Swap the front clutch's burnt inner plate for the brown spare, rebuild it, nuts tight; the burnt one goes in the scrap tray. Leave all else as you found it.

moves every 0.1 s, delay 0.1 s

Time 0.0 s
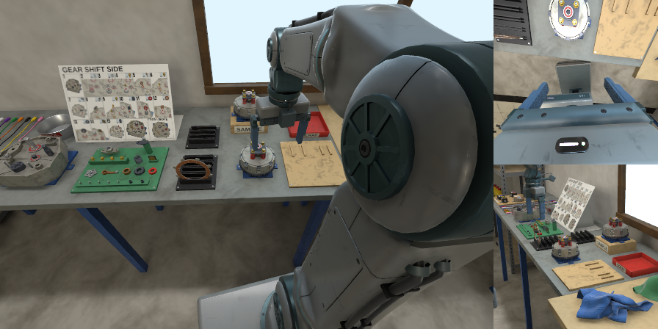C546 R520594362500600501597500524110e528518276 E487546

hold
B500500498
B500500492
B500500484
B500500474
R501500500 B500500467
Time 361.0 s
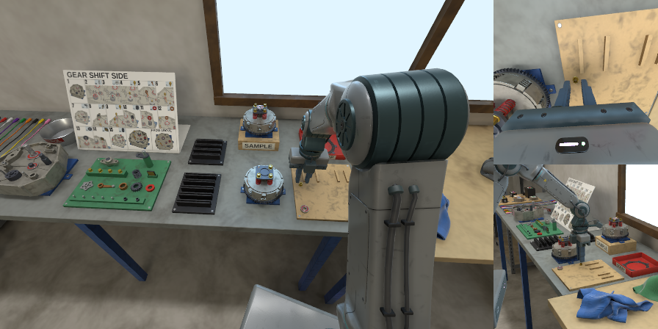C546 R547644372500600500600500494021e539533302 E521546

R499511501
R499513501500501500500
R500511500
R501506500
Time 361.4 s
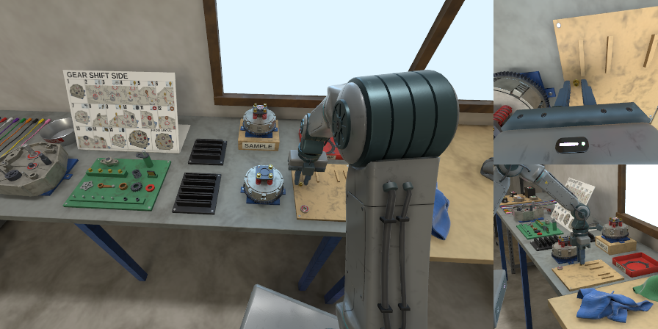C546 R546648373500600500600500493021e538535304 E521546

R500502500
hold
R500500500500500500479
hold
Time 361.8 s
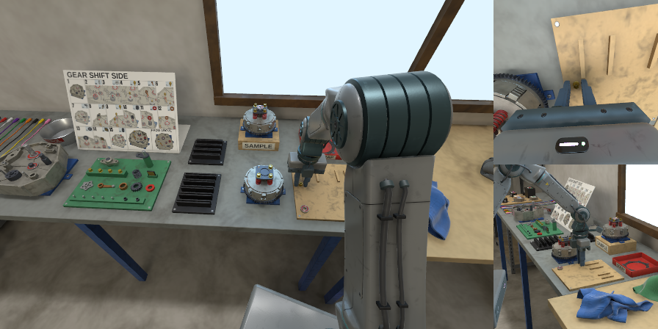C546 R546649373500600500600500493012e538535305 E521546

hold
hold
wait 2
R500492500500494500500
R500482500500486500500
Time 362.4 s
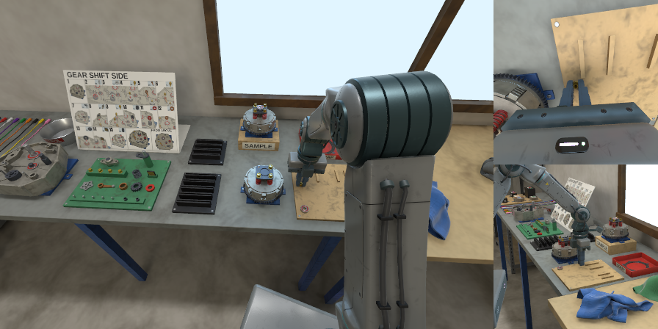C546 R547649373500600500600500494009e538535304 E521546

R500473500500471500500
R500469500500457500500
R499467500500450500500
R498467500500449500500
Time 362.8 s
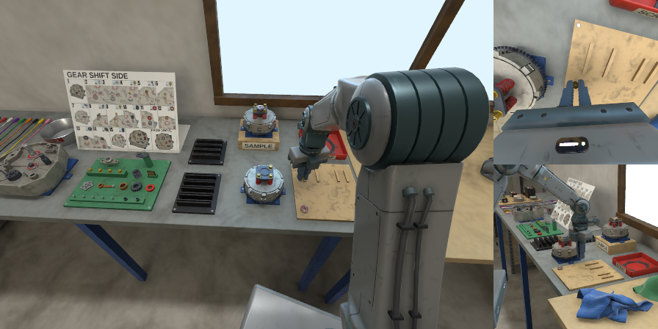C546 R546637373500600500591499542009e543530298 E521546

R494471500499449500500
R490476500499448500500
R485482500500448500500
R481485500500448501500
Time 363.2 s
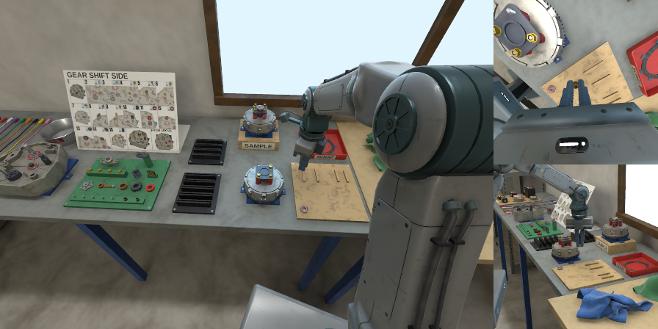C546 R543625373501600500536500593009e546528293 E521546

R475490500500449501500
R472494500500449500500e496500500
R468497500500448500500e494501502
R466499500500448500500
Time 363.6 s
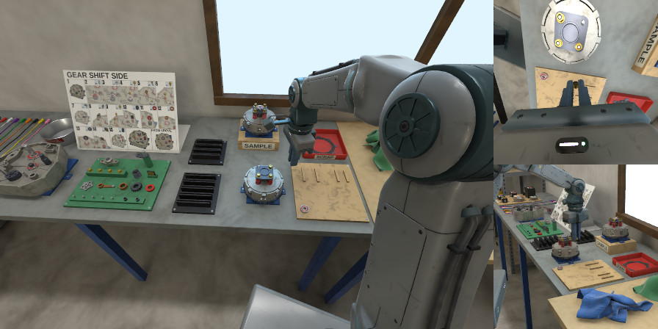C546 R532621373501600500461500592009e545528293 E521546

R466501500500448500500
R466500500500449501500
R467500500500451501500
R471500500500456501500
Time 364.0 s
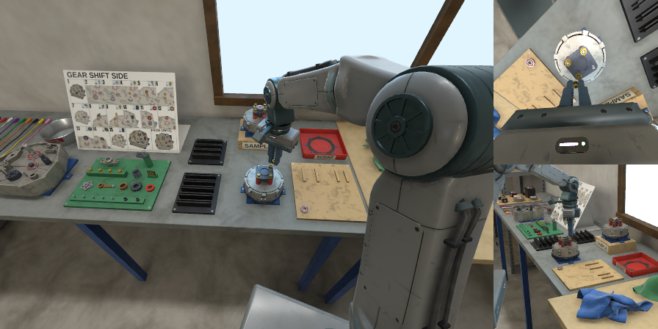C546 R517621373500600501408500539009e544530296 E521546

R479502500501469500500
R488504500501482500500
R495504499500492501500
hold
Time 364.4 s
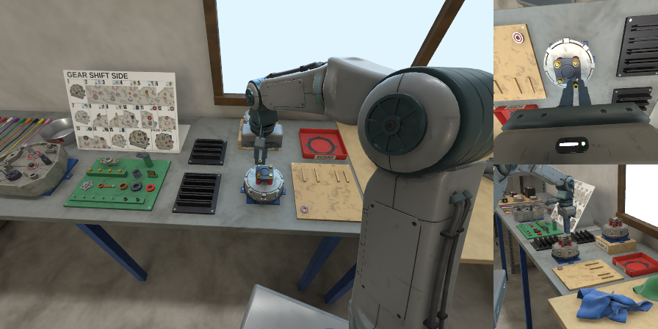C546 R509622373500600501400500499009e544531298 E521546

hold
hold
R501501500
R501502500
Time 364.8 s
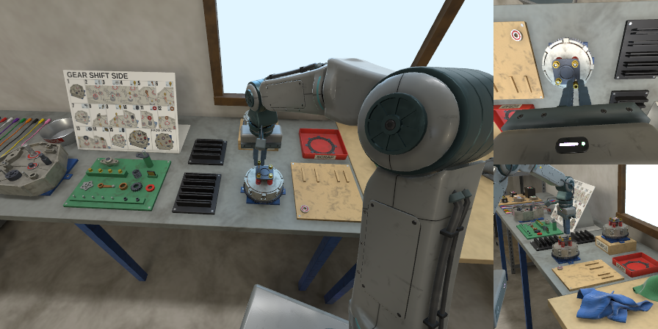C546 R509623373499600501400499499009e544531298 E521546

R500504500
R500505500500500499500
R500506500
R500506500500504500500
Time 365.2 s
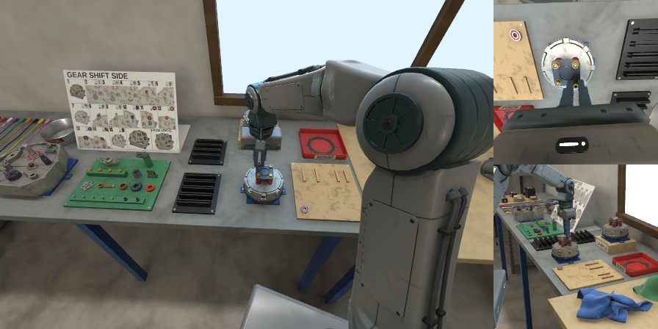C546 R509625373500600501400500499009e544531299 E521546

R500504500500523500500
R500501500500544500500
R500500501500554500500
R500500501500556500500
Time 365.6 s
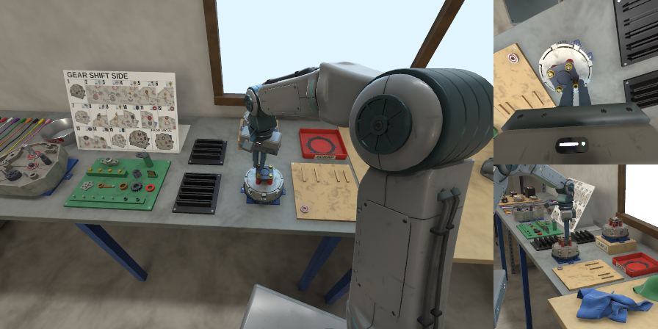C546 R509626373500600501414500550009e541531299 E521546

R501500501500557501500
R501500501500557500500
R501500500500556500500e487499495
R501500500500556500500
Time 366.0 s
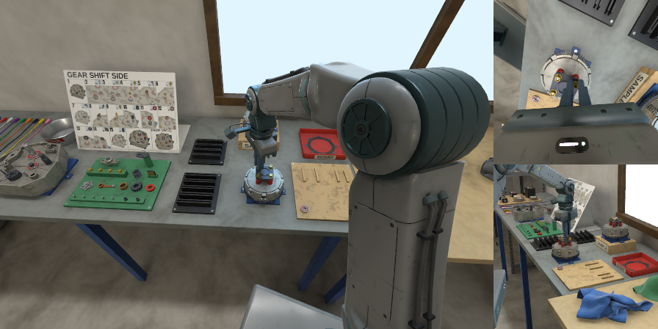C546 R509626373499600501480499598009e537531297 E521546

R501500500500556500500
R501500500500556500500
R501500500500557500500
R501500500500557500500
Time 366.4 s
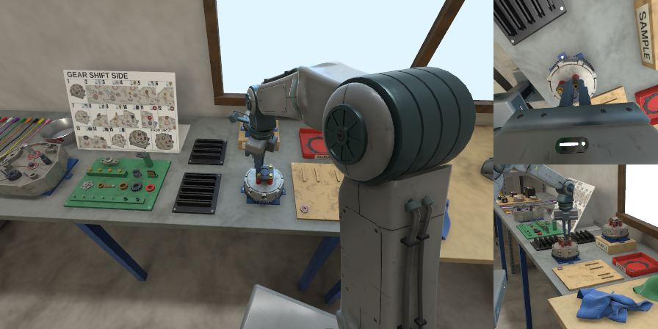C546 R509626373500600501560499580009e533530295 E521546

R501500500500556500500
R501500500500556500500
R500499499500556500500
R500499499500556500500
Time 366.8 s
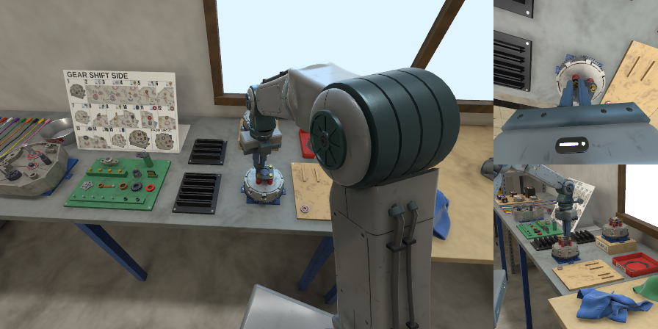C546 R509626373500600501600500510009e529531294 E521546

R500499499500556501500e486501497
R500499499500557501500
R500499500500557500500
R500499500499556501500
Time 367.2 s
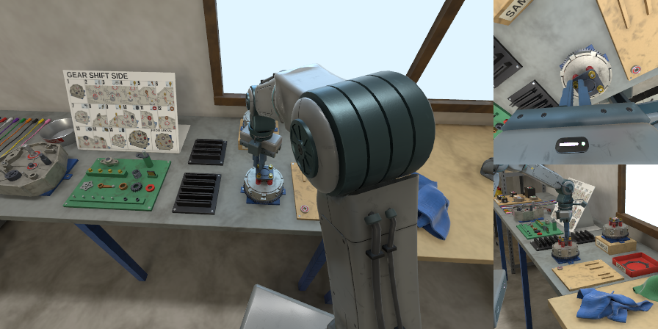C546 R509626373500600501573501432009e523531293 E521546

R500499500500556501500
R500499500500556500500
R500499500500556500500
R500499500500556500500
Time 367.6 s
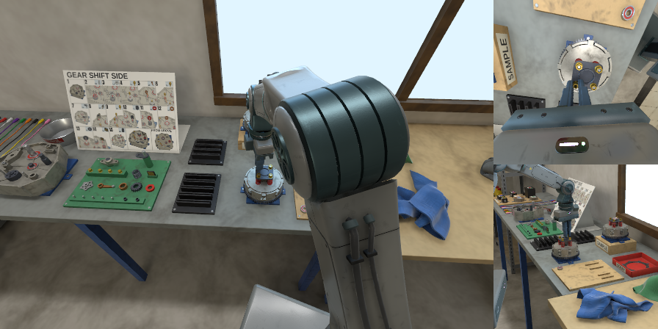C546 R509626373500600501499501400009e518532292 E521546

R500499500500556500500
R500499500500555500500
R500499500500549500500e485505497
R499499501500539500500
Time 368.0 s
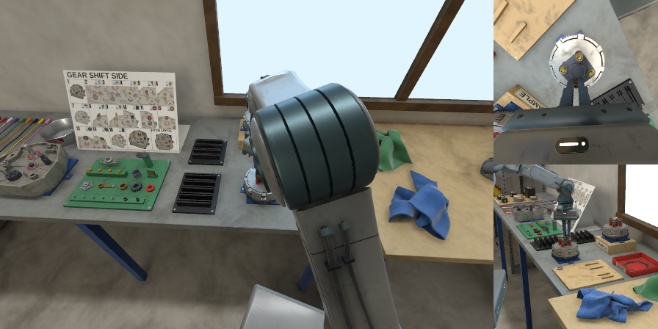C546 R509626373500600501428500430009e512534291 E521546

R499499501500522500500
hold
hold
R500499501501499500512
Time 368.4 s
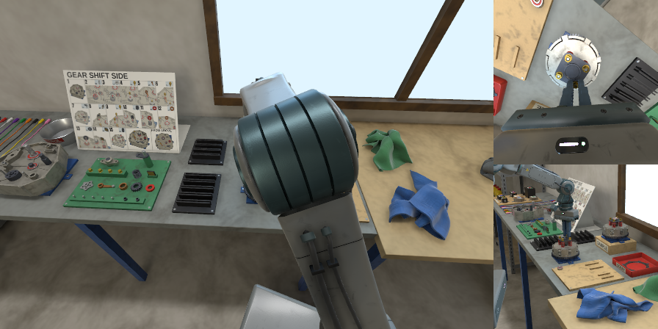C546 R509626373500600500416500446009e510535291 E521546

hold
hold
hold
R500500499500496500500
R500500499500475500500
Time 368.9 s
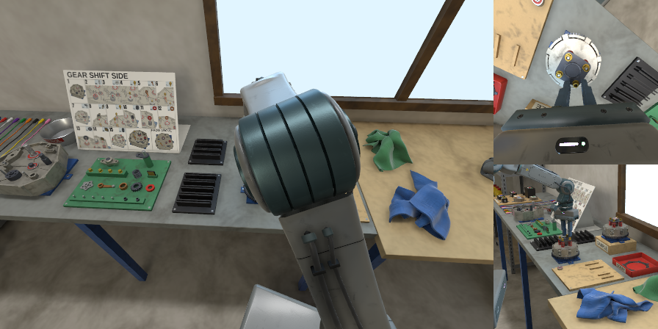C546 R509626373500600501416501445021e511534290 E521546

R501499500500453500500
R501499500500442500500
R500499500500440500500
R500500500500440500500
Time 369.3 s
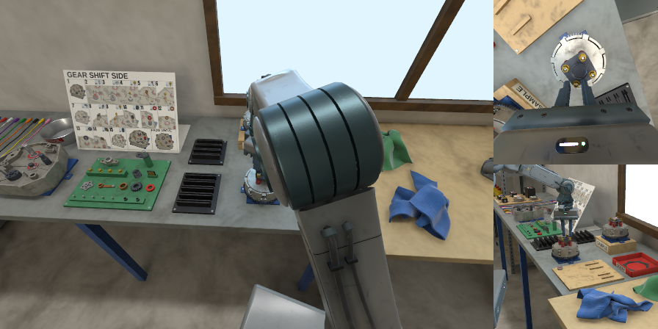C546 R509626373500600501470501405021e517532291 E521546

R500500500500440500500
R500500500500440499500
R500500500500440499500
R500500500500440500500e509498502
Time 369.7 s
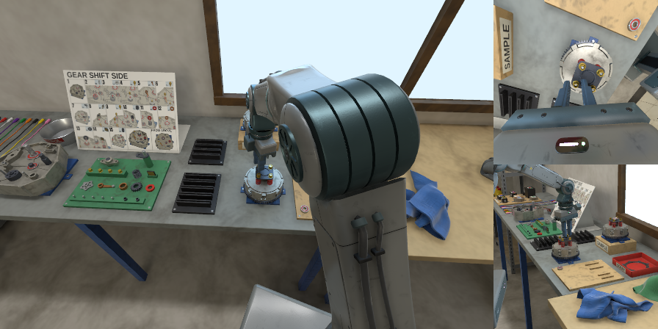C546 R509626373500600501556501417021e523531293 E521546

R501500499500440500500
R500500499500440500500
R501500500500440500500
R500500500500440500500
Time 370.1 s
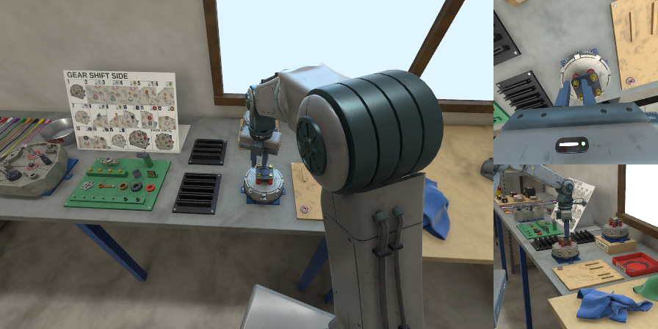C546 R509626373499600501600501491021e528531294 E521546

R500500500500440499500
R500499500500440499500
R500499500500440500500
R500500500500440500500
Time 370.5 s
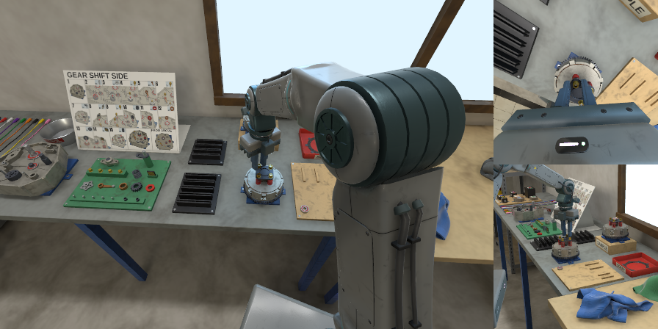C546 R509626373500600501569499572021e533530295 E521546

R500500500500440500500
R500500500500440500500e507501502
R501500500500440500500
R500500500501440499500
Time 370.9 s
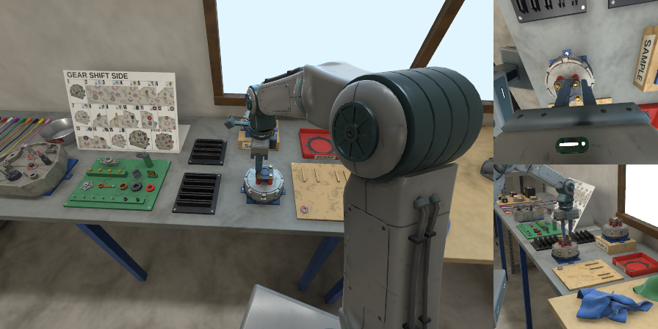C546 R509626373499600501487499599021e536531297 E521546

R501500500501441500500
R500500499500447500500
R500500500500457500479
R500500500500475500500
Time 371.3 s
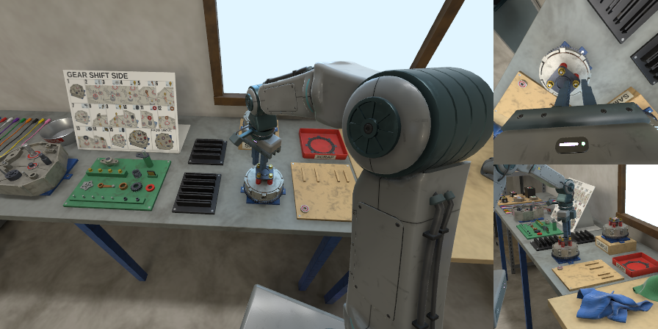C546 R509626373500600501419499558021e541531298 E521546

R500500500500491500500
hold
R500500500500504500500
R500500500500525500500
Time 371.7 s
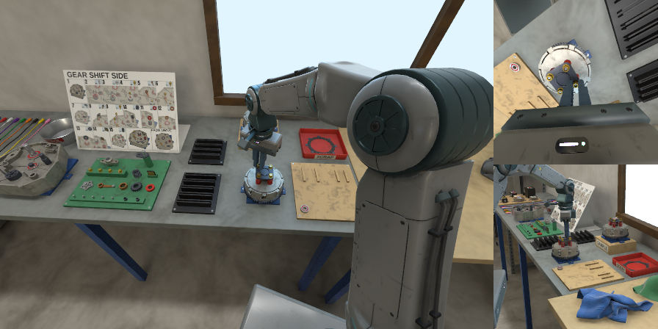C546 R509626373500600501411499546009e541531298 E521546

R500500500500547500500
R500500500500558500500
R500500500500560500500
R500500500500560500500
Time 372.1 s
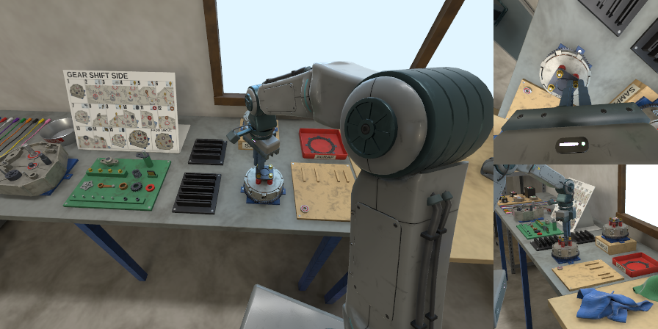C546 R509626373500600501460499592009e537531297 E521546

R500500500500560501500
R500500500500560501500e487499496
R500500500500560501500
R500500500500560500500
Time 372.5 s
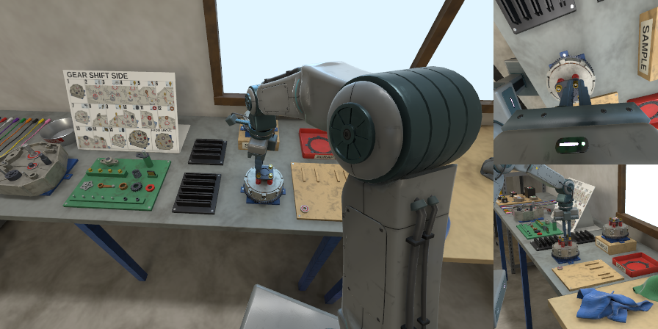C546 R509626373500600501547499588009e532530295 E521546

R500500500499560501500
R500500500499560501500
R500500500500560500500
R500500500500560500500
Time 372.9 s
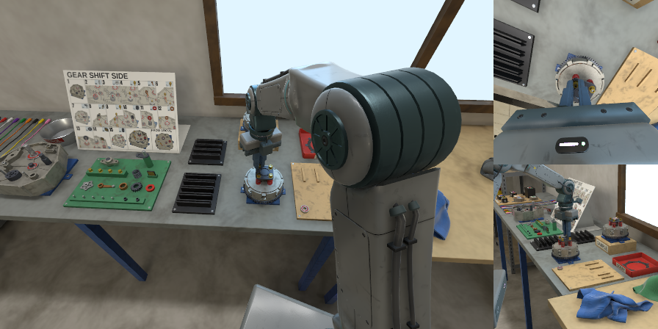C546 R509626373500600501598500519009e528531294 E521546

R500500500500560500500
R500500500500560500500
R500500500500561501500e486502496
R500500500500560501500
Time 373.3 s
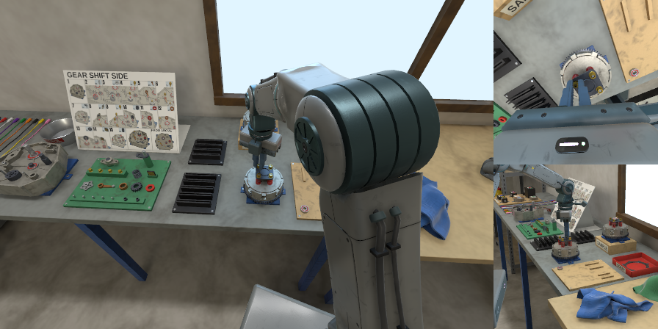C546 R509626373500600501576501436009e523531293 E521546

R500500500500560500500
R500500500500560500500
R500500500500560500500
R500500500500560501500
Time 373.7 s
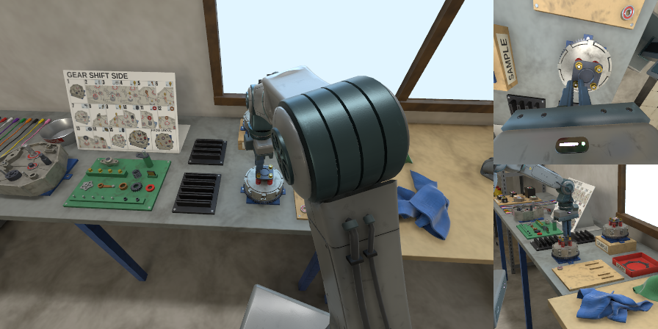C546 R509626373500600501497501400009e517532292 E521546

R500500500500559501500
R500500500500553500500e484505497
R500500500500544500500
R500500500500526500500
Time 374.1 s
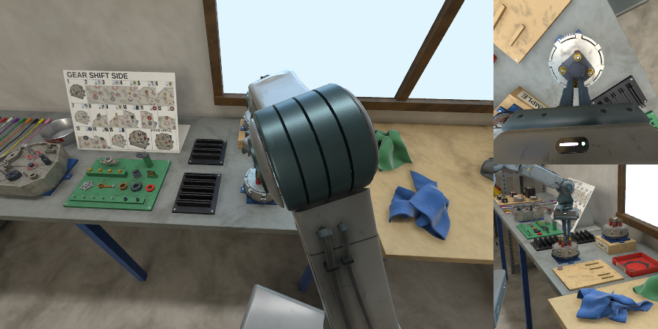C546 R509626373500600501425501434009e512534290 E521546

hold
hold
hold
R500500500500500500512
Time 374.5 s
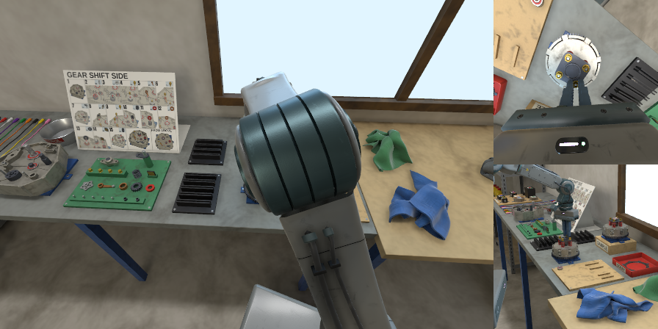C546 R509626373500600501416500446009e511534290 E521546

hold
hold
hold
R500500500500486500500
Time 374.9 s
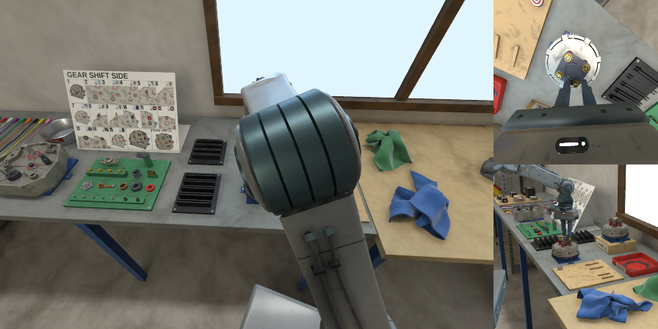C546 R509626373500600501416500446021e511535290 E521546

R500500500500463500500
R501499500500446500500
R501499500500441500500
R500500500500440500500
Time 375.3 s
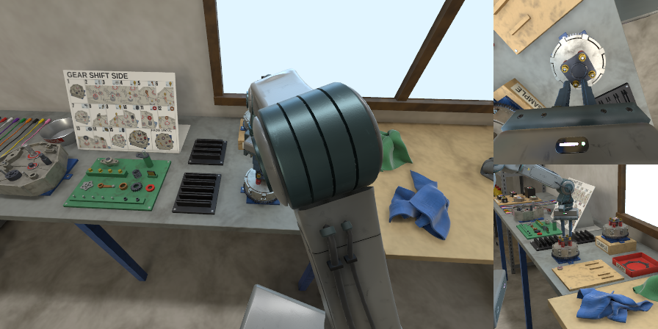C546 R509626373500600501470501405021e516533292 E521546

R500500500500440500500
R500499500501440500500
R500500500501440500500
R500500500500440500500
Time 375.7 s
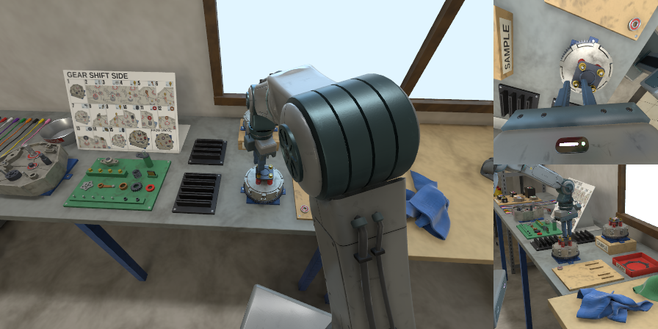C546 R509626373500600502555502417021e523531293 E521546

R501500500500440499500e508499503
R501500499500440499500
R499500499500440500500
R500500500500440500500
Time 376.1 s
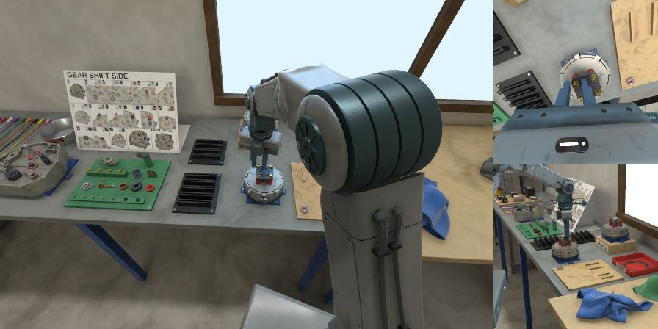C546 R509626373500600501600500491021e527531294 E521546

R501500500500440500500
R500500500500440499500
R500500500500440499500
R500500500500440500500
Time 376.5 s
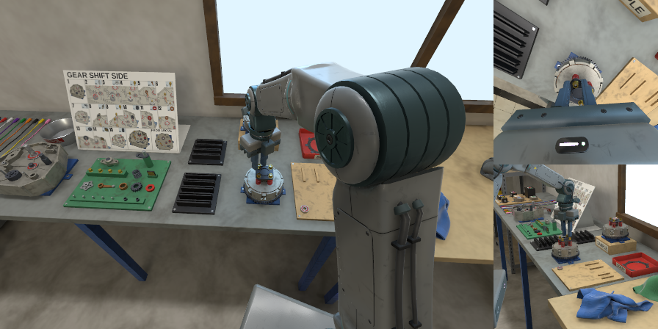C546 R509626373500600501569499572021e532531295 E521546

R501500500500440500500
R501500500500440500500
R500500500500440500500e507500502
R500500500500440500500
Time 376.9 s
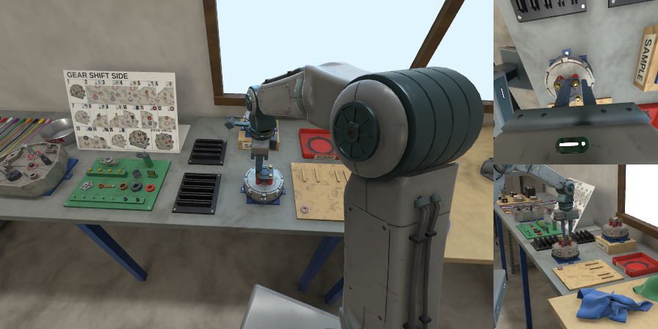C546 R510626373500600501487499599021e536531297 E521546

R499500499500440500500
R501500500500444500500
R501500500501450500500
R500500500501465500479
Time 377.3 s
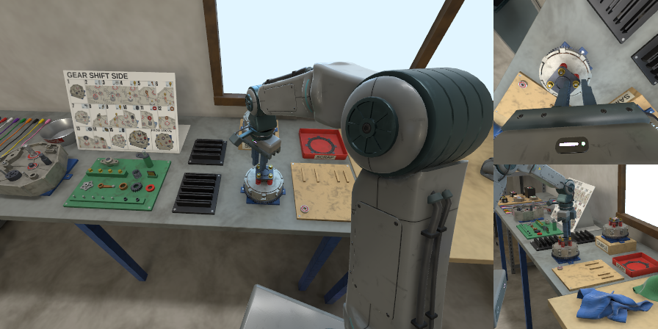C546 R510626373500600501418499558021e541531298 E521546

R500499500500484500500
R500500500
R500500500500500500500
R500500500500513500500
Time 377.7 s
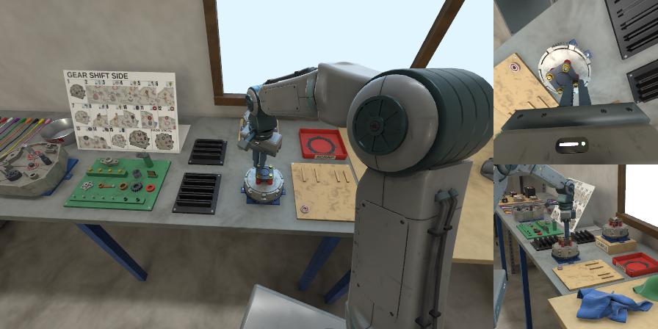C546 R509626373500600501411499545009e541531299 E521546

R500500500500537500500
R500500500500554500500
R500500500500560500500
R500500500500560500500
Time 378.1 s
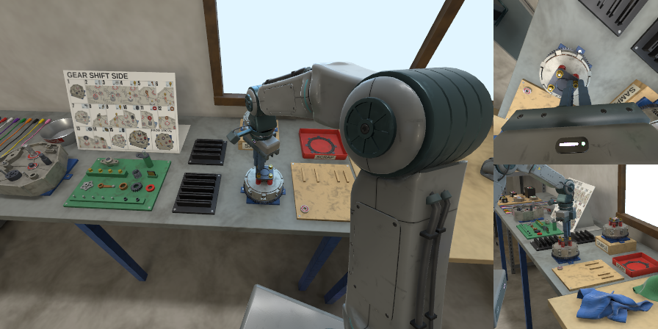C546 R509626373500600501460499592009e538531297 E521546

R500500500500560500500
R500500500500560500500
R500499500500560501500e487500495
R500499500500560501500
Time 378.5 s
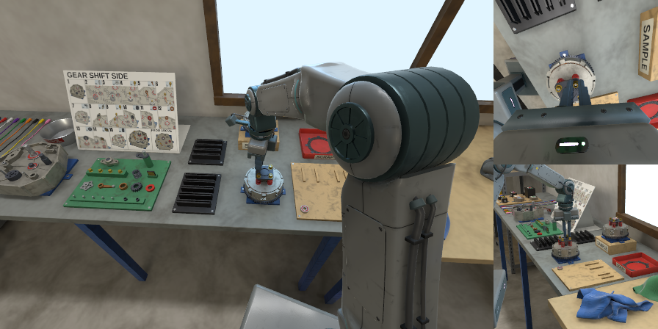C546 R509626373500600501547499588009e533530296 E521546

R500499500500560500500
R500499500500560500500
R500499500500560500500
R500499500500560500500
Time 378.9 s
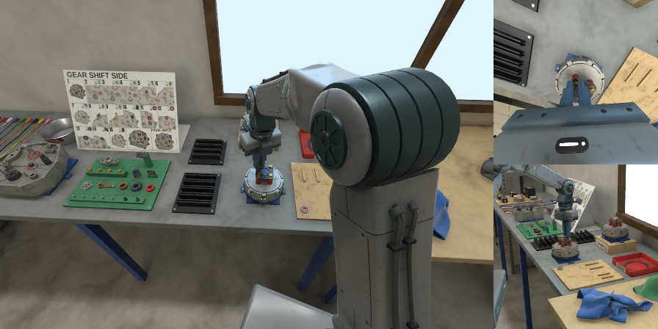C546 R509626373500600501598500519009e529531294 E521546

R500499500500560501500
R500499500500560501500
R500499500500560500500
R500499500500560500500e485502496
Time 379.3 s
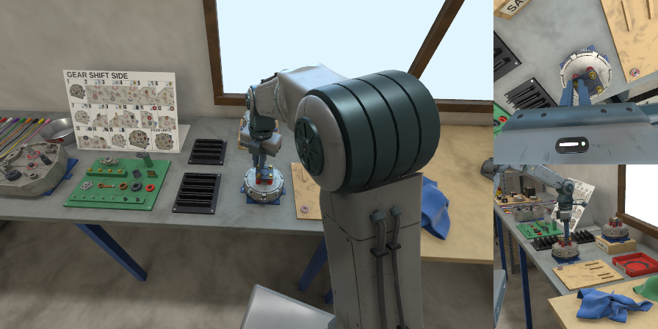C546 R509626373500600501576501436009e524531293 E521546

R500499500500560500500
R500499500500560500500
R500499500500560500500
R500499500500560500500
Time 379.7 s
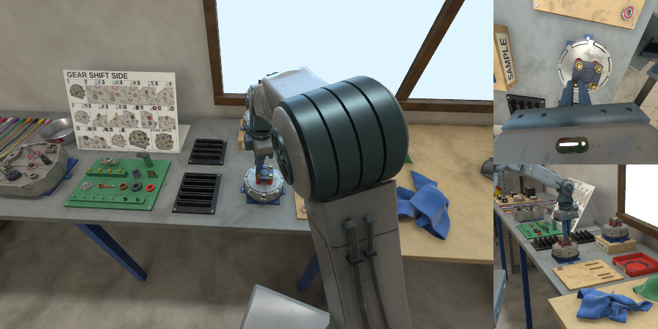C546 R509626373500600501498501400009e518532292 E521546

R500499500500560500500
R500499500500557500500
R500499500500550500500
R500499500501535500500
